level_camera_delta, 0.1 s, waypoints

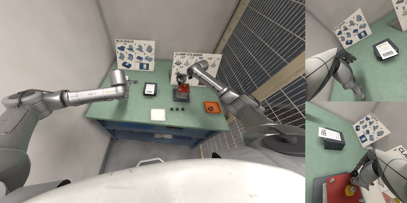R 234 620 642, 2 100 0, -67 2 74, 11, tips 15 31 135, 16 70 136, 7 47 80, -11 44 71. L -173 546 494, 0 100 0, 16 0 -99, 104, tips 9 10 133, 25 -112 135, 6 -113 135, -11 -113 131. Base. Camera 755, 0 82 58, 100 0 0

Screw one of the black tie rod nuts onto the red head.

R500498501499481503489t500506498i501492497m500500499r500500499 L499500500500500500500 B500501500
